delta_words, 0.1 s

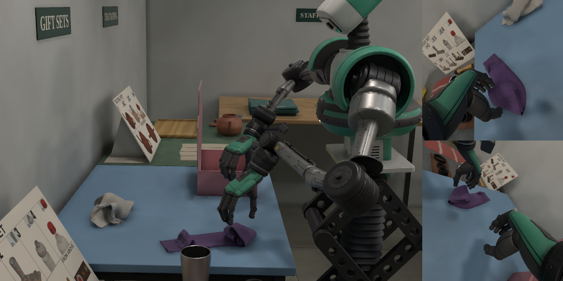R 94 527 1703, -11 99 -12, -71 -16 -68, 37, tips 15 21 124, 21 73 125, 4 73 125, -12 74 122, -28 75 109. L 87 565 1462, 9 100 2, 96 -9 25, 53, tips 15 -13 124, 21 -81 125, 4 -81 125, -12 -81 122, -28 -84 109. Base. Camera 644, 0 23 97, 100 -2 0

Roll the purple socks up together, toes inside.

R right 0 open 1t500499500i500499500m500500500r500500500l500500500 L right 45 down 10 away 13 tipnear 3 cw 3 tipleft 13 open 1t500500500i500500500m500500500r500500500l500500500 B500500500
